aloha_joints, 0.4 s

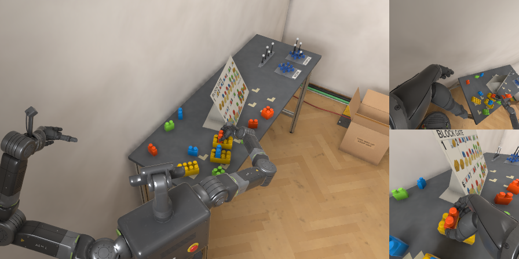R joints 0 68 -1 65 98 -33 16, 463 -635 79, 43 45 -78, 73 -69 1, 50, tips 15 13 124, 21 78 125, 4 79 126, -12 71 122, -27 73 109. L joints 110 46 -40 96 101 -103 101, 372 160 637, 0 -81 -58, -93 -21 30, 96, tips 15 12 123, 21 -106 124, 4 -106 125, -13 -107 122, -28 -104 102. Torso joints 380. Base. Camera -576 259 1540, 57 -39 -72, -56 -83 0
[1.923, 0.800, -0.692, 1.676, 1.766, -1.797, 1.756, 1.00, 0.015, 0.012, 0.123, 0.021, -0.106, 0.124, 0.004, -0.106, 0.125, -0.013, -0.107, 0.122, -0.028, -0.104, 0.102, 0.001, 1.179, -0.026, 1.132, 1.713, -0.570, 0.281, 0.52, 0.015, 0.013, 0.124, 0.021, 0.078, 0.125, 0.004, 0.079, 0.126, -0.012, 0.071, 0.122, -0.027, 0.073, 0.109, 0.380, 0.000, 0.000, 0.000]

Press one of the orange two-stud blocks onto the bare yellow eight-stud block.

[1.924, 0.800, -0.692, 1.676, 1.766, -1.797, 1.756, 1.00, 0.015, 0.012, 0.123, 0.021, -0.106, 0.124, 0.004, -0.106, 0.125, -0.013, -0.107, 0.122, -0.028, -0.104, 0.102, -0.001, 1.181, -0.026, 1.134, 1.712, -0.571, 0.286, 0.57, 0.015, 0.011, 0.124, 0.021, 0.080, 0.125, 0.004, 0.081, 0.126, -0.012, 0.074, 0.122, -0.027, 0.076, 0.109, 0.379, 0.000, 0.000, 0.000]
